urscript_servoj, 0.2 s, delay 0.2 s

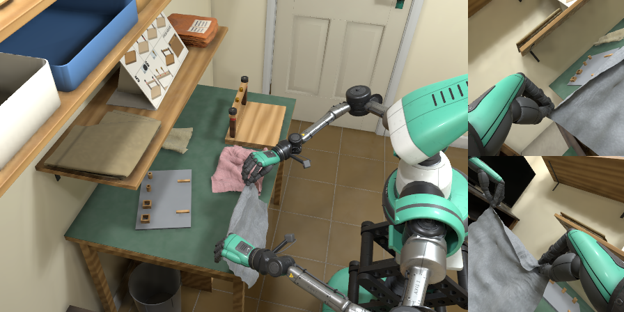R joints 83 53 -88 109 -15 -8 92, 583 -12 175, 47 53 -71, 47 53 71, 0, tips 13 39 125, 20 51 126, 4 49 125, -13 47 122, -28 49 110. L joints 96 86 -94 115 51 -16 38, 582 299 187, 50 -18 -85, -80 28 -53, 0, tips 12 -45 124, 21 -49 125, 4 -50 127, -13 -47 122, -28 -49 110. Torso joints 198. Base. Camera 360 1049 1286, 19 -71 -67, -97 -26 0
servoj([1.4401, 0.9213, -1.5324, 1.8965, -0.2532, -0.1352, 1.5971]) # right
rq_move(255) # right
set_thumb([0.013, 0.039, 0.125]) # right
set_index([0.020, 0.051, 0.126]) # right
set_middle([0.004, 0.049, 0.125]) # right
set_ring([-0.013, 0.047, 0.122]) # right
set_little([-0.028, 0.049, 0.110]) # right
servoj([1.6722, 1.5090, -1.6492, 2.0148, 0.8834, -0.2765, 0.6564]) # left
rq_move(255) # left
set_thumb([0.012, -0.045, 0.124]) # left
set_index([0.021, -0.049, 0.125]) # left
set_middle([0.004, -0.050, 0.127]) # left
set_ring([-0.013, -0.047, 0.122]) # left
set_little([-0.028, -0.049, 0.110]) # left
set_torso([0.198])
set_base([0.000, 0.000, 0.0000])

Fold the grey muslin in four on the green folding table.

servoj([1.3490, 0.8620, -1.4569, 1.7765, -0.2964, -0.0689, 1.5822]) # right
set_thumb([0.016, 0.061, 0.117]) # right
set_index([0.019, 0.038, 0.121]) # right
set_middle([0.004, 0.044, 0.123]) # right
set_little([-0.028, 0.050, 0.110]) # right
servoj([1.6179, 1.4229, -1.6428, 1.9180, 0.7768, -0.2366, 0.7482]) # left
set_thumb([0.017, -0.060, 0.117]) # left
set_index([0.020, -0.039, 0.121]) # left
set_middle([0.005, -0.042, 0.122]) # left
set_little([-0.028, -0.050, 0.110]) # left
set_base([0.000, 0.000, 0.0001])
